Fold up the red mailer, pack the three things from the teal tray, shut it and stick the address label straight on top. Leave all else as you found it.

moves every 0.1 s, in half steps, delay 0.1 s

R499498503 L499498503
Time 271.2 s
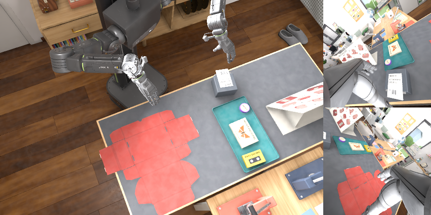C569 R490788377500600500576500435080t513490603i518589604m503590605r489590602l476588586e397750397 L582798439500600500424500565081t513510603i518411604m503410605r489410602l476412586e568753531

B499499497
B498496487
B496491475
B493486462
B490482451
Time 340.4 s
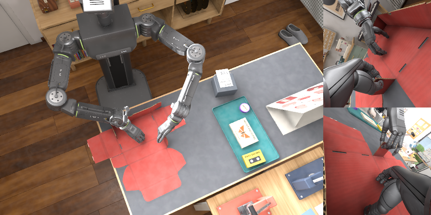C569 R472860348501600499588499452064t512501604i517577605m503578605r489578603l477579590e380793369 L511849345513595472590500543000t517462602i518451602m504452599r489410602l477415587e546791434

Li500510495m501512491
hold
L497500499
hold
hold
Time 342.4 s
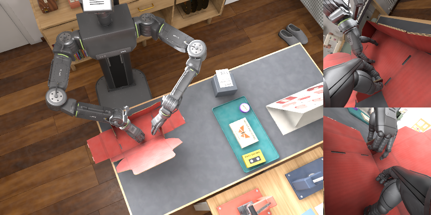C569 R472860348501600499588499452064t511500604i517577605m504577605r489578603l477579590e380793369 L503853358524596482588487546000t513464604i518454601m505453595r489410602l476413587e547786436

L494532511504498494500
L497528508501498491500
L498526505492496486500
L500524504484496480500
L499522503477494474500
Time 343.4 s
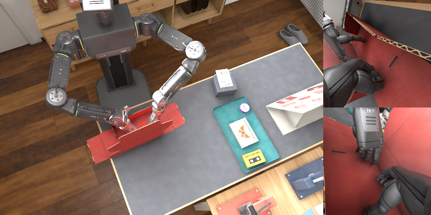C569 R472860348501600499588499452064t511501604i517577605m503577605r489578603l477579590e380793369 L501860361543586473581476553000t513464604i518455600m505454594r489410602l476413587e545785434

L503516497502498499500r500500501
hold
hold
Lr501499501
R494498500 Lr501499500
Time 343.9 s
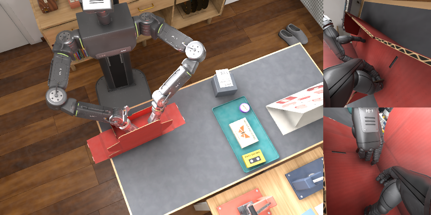C569 R472860348501600499588499452064t511501604i517577605m503578605r489578603l477579590e380793369 L501860361544585472581476553000t513465604i517456600m505454595r489410603l476413587e545785434

R489456504
R477414507
R461382509t501499500e443432507
R438390500503504497500t500499500e428434513
R414414484509510495500
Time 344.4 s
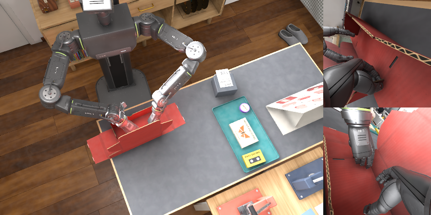C569 R468847349501600499588499452063t513502604i517577605m503577606r489578603l477579590e375787369 L501860361543585471581477553000t513465604i517456600m505455595r489410603l476413587e546785434

R396446465515516490500
R382470449520520486500
R376488439523524482500
R373498431525526482500e396518542
R375508426525528482500
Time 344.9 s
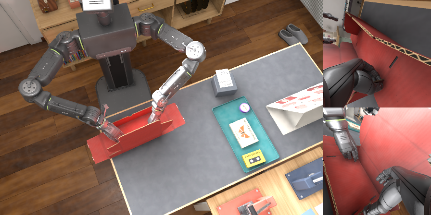C569 R446838342511599510581497441064t513501604i517577605m503577606r489578603l477579590e355783374 L501860361543585471581476553000t513465604i517456600m505455595r489411603l476413587e546785434

R379516420525530482500
R384526416525530482500
R385528414527530481500
R405526427521524483500
R440518455513516489500
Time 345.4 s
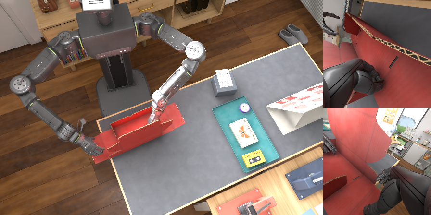C569 R422841326527593524567499425064t513501604i517577605m503577606r489578603l477579590e341790381 L501860361543585471581476553000t513465604i517456600m505455595r489411603l476413587e546785434

hold
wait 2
R502500499
hold
hold
R504500499
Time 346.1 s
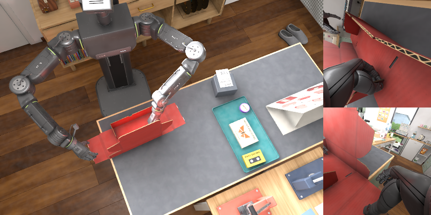C569 R417842322532591526563500422064t513501604i517577605m503577606r489578603l477579590e339792383 L501860360544585471581476553000t513465604i517456600m505455595r489411603l476413587e546785434

R506500498
hold
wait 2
Ri500501500l500499501
Rt514508501i501508499m500503500
Rt536526496i502521493m500512500r499508499l499502499
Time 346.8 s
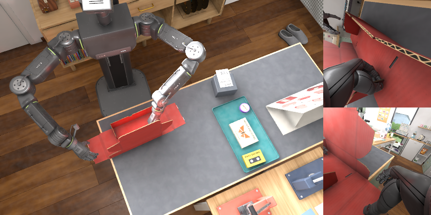C569 R417842321532591526563500422064t513501604i517578605m503578606r489578603l477579590e339792382 L501860360544585471581476553000t513465604i517456600m505455595r489411603l476413587e546785434

Rt547548482i504531485m500533494r498523495l497507497
Rt532563467i504529483m500540487r497530489l493517489
Rt498564460i503519487m500532484r497532482l491521484
Rt485543472r498517489
Rt487520485i501506494m500508493r499509493l496510489
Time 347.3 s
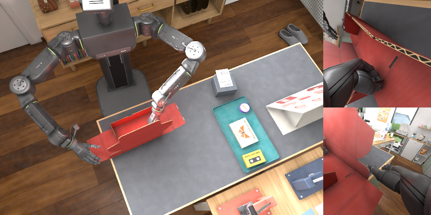C569 R417842321532591526563500422030t558575570i522615587m503621593r486614589l469596580e339792382 L501860360544585471581476553000t513465604i517456600m505455595r489411603l476413587e546785434

Rt496503498i501500500m500497502r499503497
Rt497493509i501491508m501458517r501482511l499499501
Rt491487515i502484513m501418500r504435511l504465514
Rt483483514i502482513m501420465r506415479l512435499
Rt483487508i501487508m501452452r505438454l514437469
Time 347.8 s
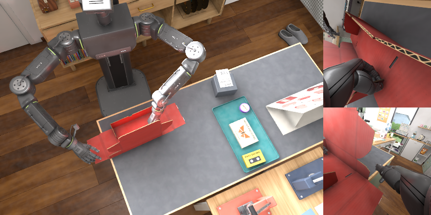C569 R417842321532591526563500422000t543577574i524606595m504561601r488574601l471581587e339792382 L501860360544585471581476553000t513465604i517456600m505455595r489411603l476413587e546785434

Rt487493503i500491504r502477454l504466460
Rt495497500i499493503m500499489l505493474
Rt498497502m500500494
R506504498t500498501i500498501m500501495r500500498l501501496
R523524482
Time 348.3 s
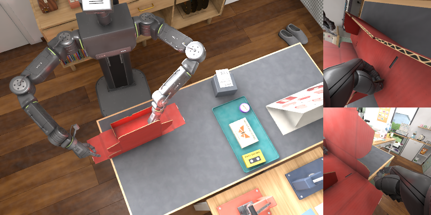C569 R417842321532591526563500422000t528567579i524592602m505533556r491532550l481531549e339792382 L501860360544585471581476553000t513465604i517456600m505455595r489411603l476413587e546785434

R543546466t500499500l500500498
R561552464504500499500e567524463
R569546473505500496500e568524465
R571532500e549512477
R564522527e525502488
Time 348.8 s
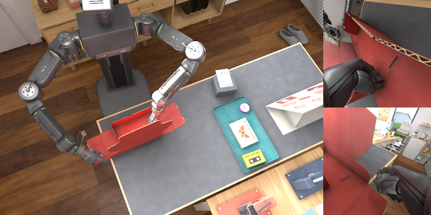C569 R427850316533590528563501422000t528565580i524592602m505534553r492532550l481531546e348796377 L501860360543585471581476553000t513465604i517456600m505455595r489411603l476413587e546785434

R536512544501500497500e496496501
R507504551502496495500e473498513
R485502555504492494500e460500520
R483502560505486496500
R493502560503482497500
